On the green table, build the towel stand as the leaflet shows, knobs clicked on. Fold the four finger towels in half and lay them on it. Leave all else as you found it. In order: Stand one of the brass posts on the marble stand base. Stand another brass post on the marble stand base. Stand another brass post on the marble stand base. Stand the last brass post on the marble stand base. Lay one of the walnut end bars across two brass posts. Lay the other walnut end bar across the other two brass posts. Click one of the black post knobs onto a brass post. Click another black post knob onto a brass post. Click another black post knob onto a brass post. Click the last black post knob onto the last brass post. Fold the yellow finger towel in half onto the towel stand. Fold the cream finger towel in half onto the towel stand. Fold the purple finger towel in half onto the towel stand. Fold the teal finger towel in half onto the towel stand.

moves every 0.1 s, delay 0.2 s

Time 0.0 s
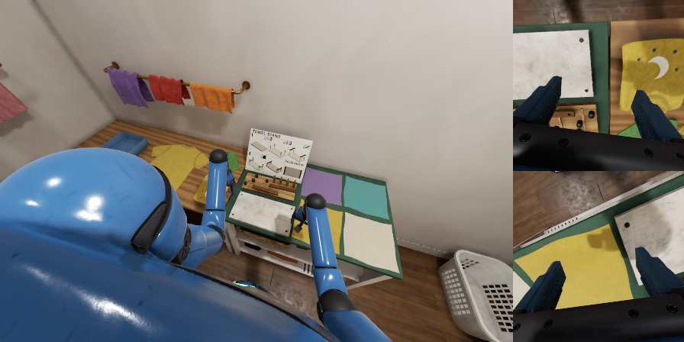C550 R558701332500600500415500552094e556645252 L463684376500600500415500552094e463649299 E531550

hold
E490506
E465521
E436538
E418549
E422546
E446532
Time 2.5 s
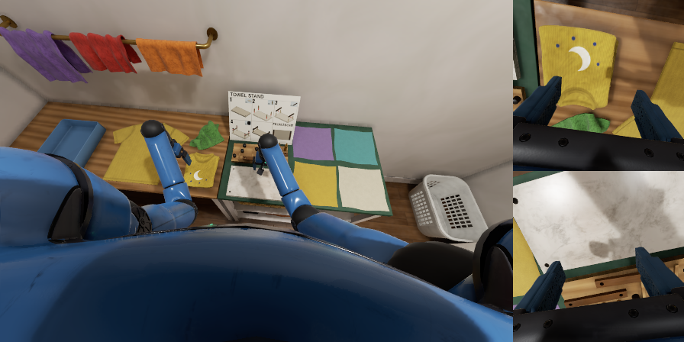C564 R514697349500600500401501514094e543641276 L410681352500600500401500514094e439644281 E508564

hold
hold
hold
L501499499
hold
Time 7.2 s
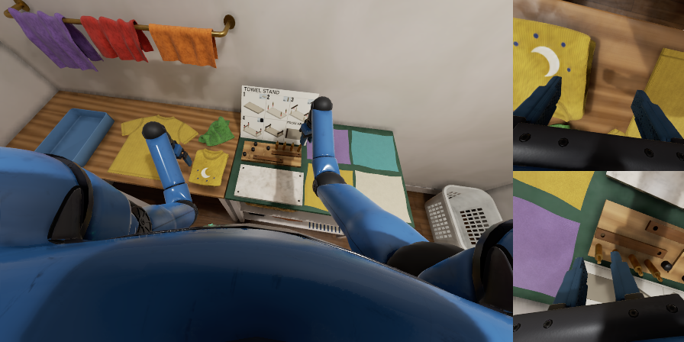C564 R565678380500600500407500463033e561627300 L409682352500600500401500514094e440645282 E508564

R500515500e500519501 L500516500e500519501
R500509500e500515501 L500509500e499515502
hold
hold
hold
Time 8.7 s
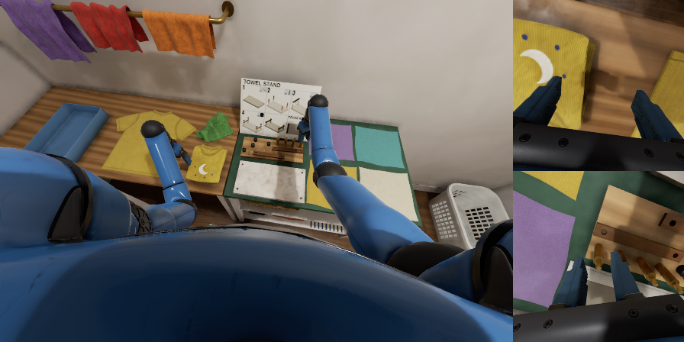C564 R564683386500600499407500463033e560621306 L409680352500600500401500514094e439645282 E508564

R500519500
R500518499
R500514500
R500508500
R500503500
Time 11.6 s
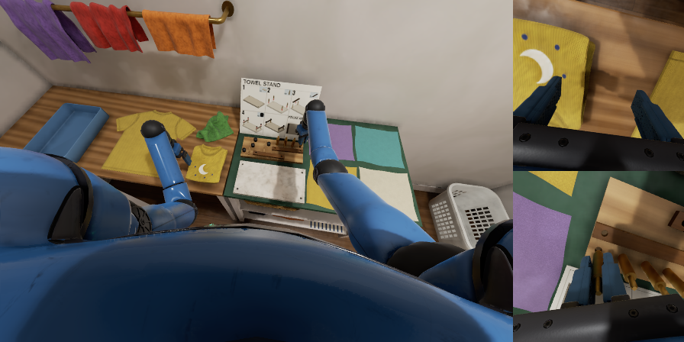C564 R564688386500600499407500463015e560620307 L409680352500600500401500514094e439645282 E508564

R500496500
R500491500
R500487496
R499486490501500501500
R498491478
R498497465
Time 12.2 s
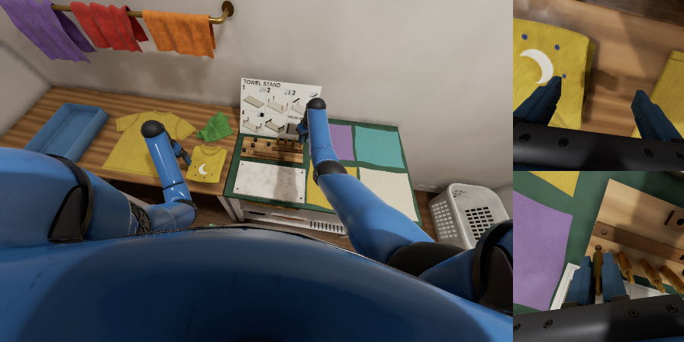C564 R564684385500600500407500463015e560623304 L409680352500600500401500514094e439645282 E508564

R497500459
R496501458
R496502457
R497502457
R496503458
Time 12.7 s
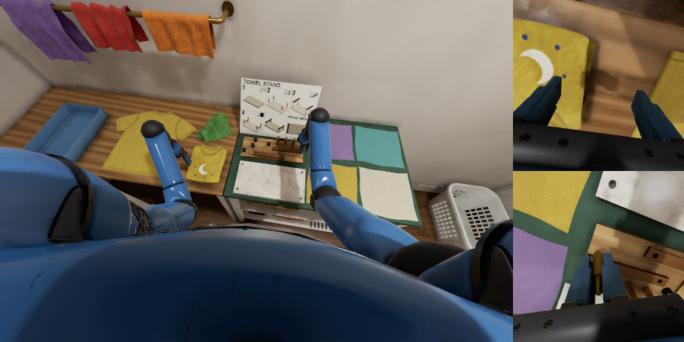C564 R562683363500600501407500463015e559638284 L409680352500600500401500514094e439644282 E508564

R496504458
R496504458
R496504457
R495504458
R495504458
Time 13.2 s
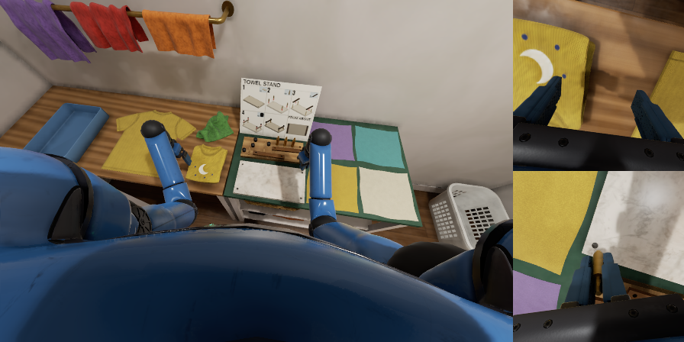C564 R560685339500600501407500463015e558647261 L409680352500600500401500514094e439644282 E508564

R496504459
R496503461
R497503467
R498502474
R498501482
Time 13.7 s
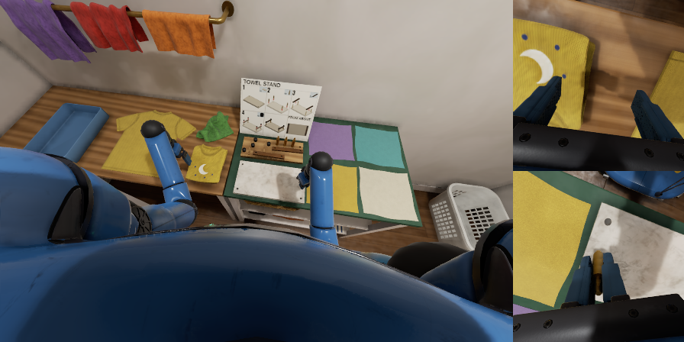C564 R557687319500600501407500463015e558649240 L409680352500600500401500514094e439645282 E508564

R498501490
R499501496
R500500499
hold
hold
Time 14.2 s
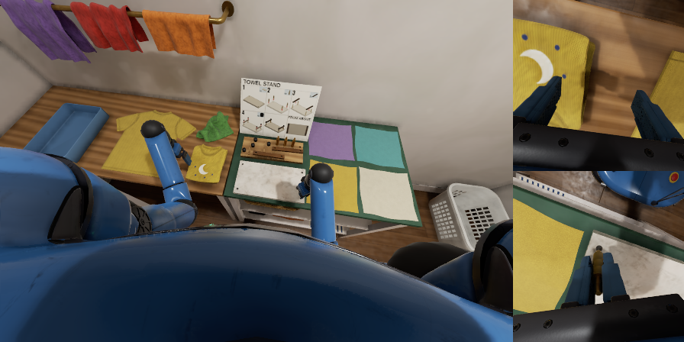C564 R557688312500600501407500463015e558649235 L409680352500600500401500514094e439645282 E508564

R500500500
R500502499
R499503499
R499504500499499499500
R499505500
R499505500500500500500
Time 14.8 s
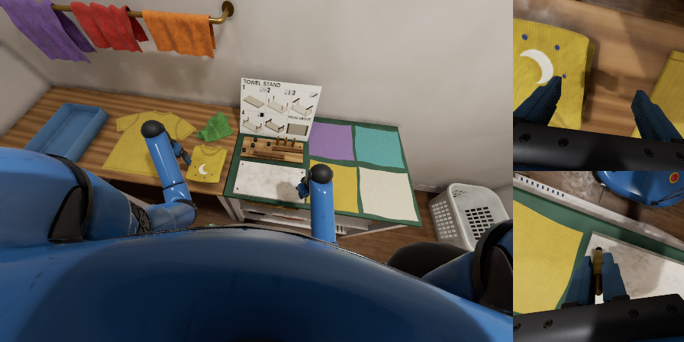C564 R556689312500600500407500463015e558649235 L409680352500600500401500514094e439645282 E508564

R500505500
R500505500
R500506500
R500500500
R500499501
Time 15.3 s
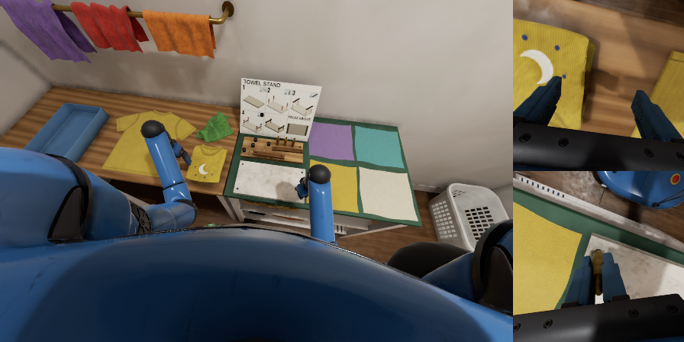C564 R556691312500600500407500463015e558649235 L409680353500600500401500514094e440644283 E508564

hold
hold
hold
hold
hold
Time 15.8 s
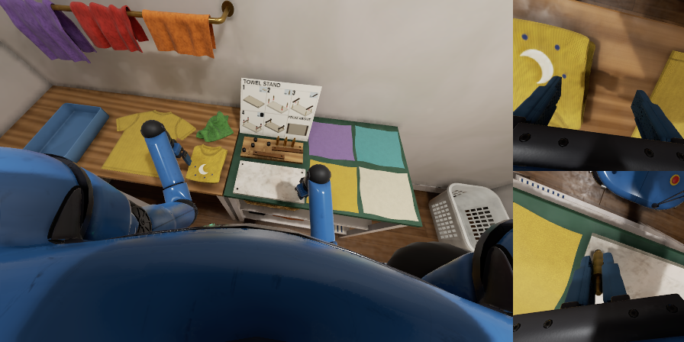C564 R556691312500600500407500463015e558649235 L409680352500600500401500514094e439645282 E508564

R500501501
R500503501
R500504501
R500504501
R500504501
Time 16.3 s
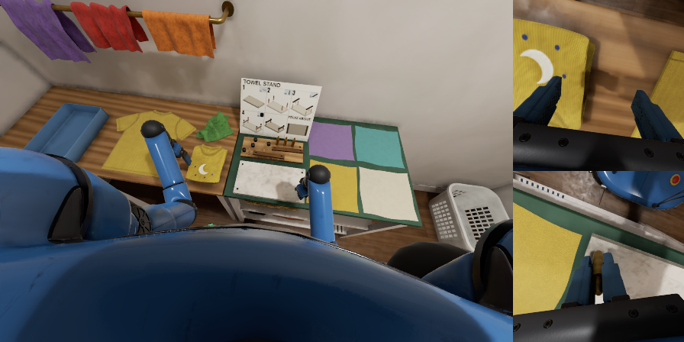C564 R556692312500600499407500463015e558649234 L409680352500600500401500514094e439645282 E508564

R500503501
R500503501
R500504501
R500505501
R500506501
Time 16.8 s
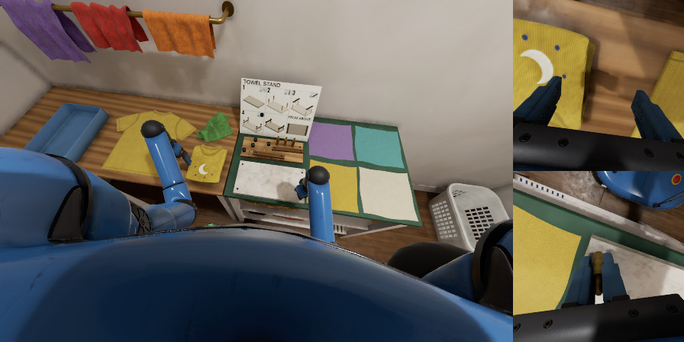C564 R556694312500600500407500463015e558649234 L409680353500600500401500514094e439645282 E508564

hold
hold
R500500501
hold
hold
hold
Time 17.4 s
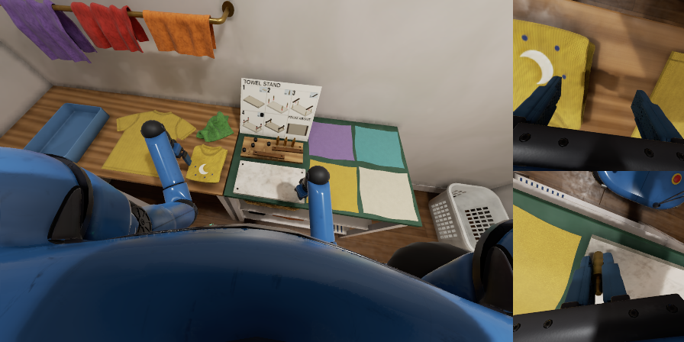C564 R556693312500600499407500463015e558649234 L409680352500600500401500514094e439645282 E508564

hold
hold
R500502501
R500505501
R500507501
R500509501
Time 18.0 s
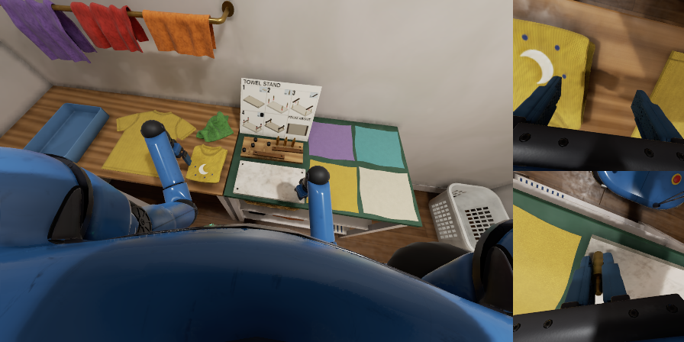C564 R556694312500600500407500463015e558649234 L409680353500600500401500514094e439644282 E508564

R500510501
R500511500
R500511500
R500511500
hold
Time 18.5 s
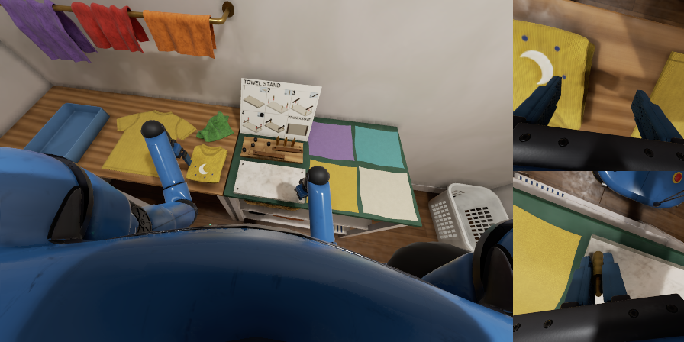C564 R556694313500600501407500463016e558649234 L409680353500600500401500514094e440645283 E508564

R500510499
hold
hold
hold
hold
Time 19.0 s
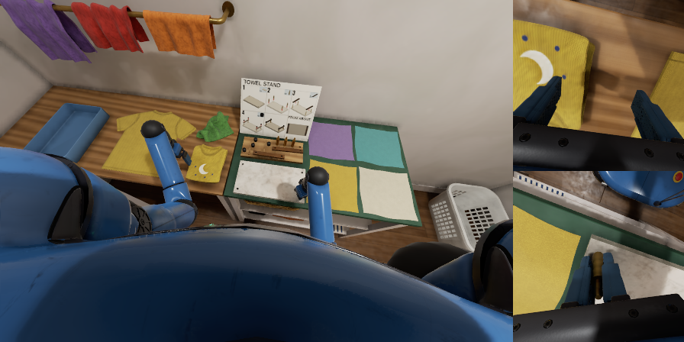C564 R556695313500600501407501463015e558649234 L409680353500600500401500514094e440645283 E508564

R500508499
hold
R500507499
R500506499
R500505499
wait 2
R500504499
R500503499
R500501499
R500500499
R500499499
R500498499
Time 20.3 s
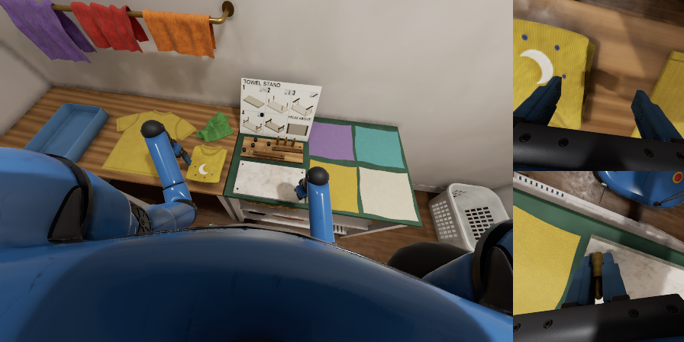C564 R556695312500600500407500463015e558649233 L409680352500600500401500514094e439644282 E508564

R500498500
hold
hold
R500499500
R500498500
R500497500
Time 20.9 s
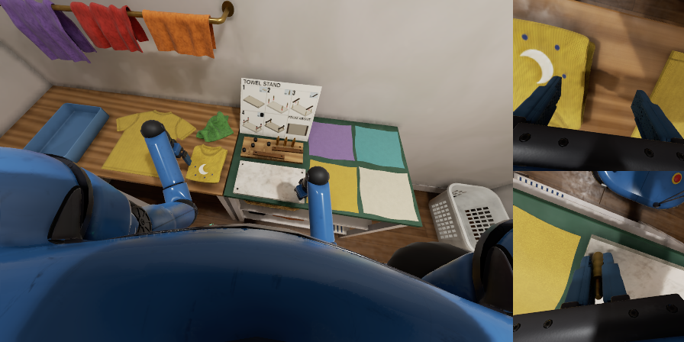C564 R556694312500600500407500463015e558649234 L409680352500600500401500514094e439645282 E508564

hold
R500498500
hold
hold
hold
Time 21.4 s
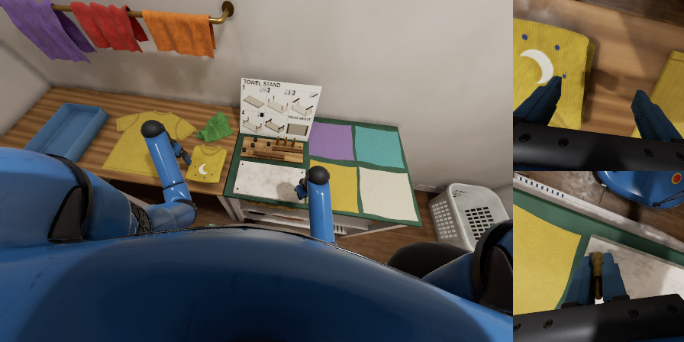C564 R556693312500600500407500463015e558649234 L409680352500600500401500514094e439645282 E508564

R500501499
R500503499
R500504500
R500504500
R500504500
R500505500
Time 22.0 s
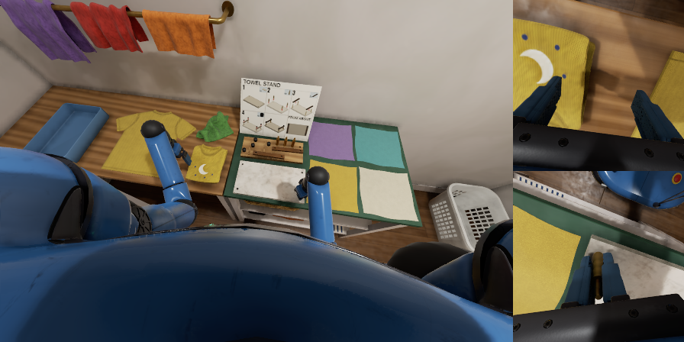C564 R556695312500600500407500463015e558649234 L409680352500600500401500514094e439644282 E508564

R500506500
R500500501
R500500500
hold
hold
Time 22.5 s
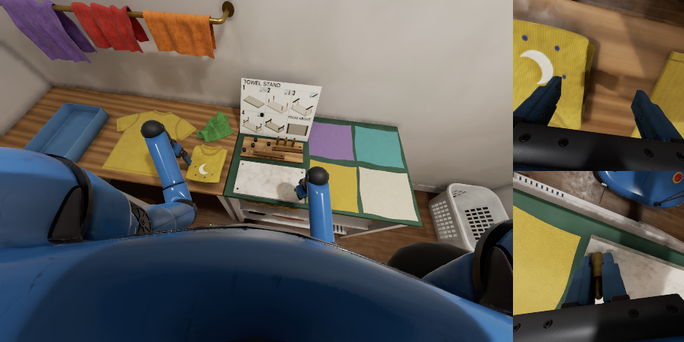C564 R556695313500600500407500463015e558649234 L409680352500600500401500514094e439645282 E508564

hold
hold
R500500500500500500519
hold
hold
